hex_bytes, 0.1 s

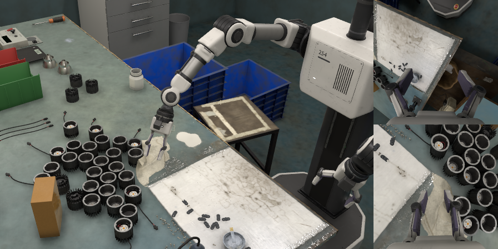R -83 971 1127, -25 85 -47, -96 -17 22, 38. L 451 851 836, -21 94 27, 81 32 -50, 96. Camera 1060, 2 59 80, 100 -4 0

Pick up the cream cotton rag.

81D81D8D87DA8209419A48007FF800800800800000
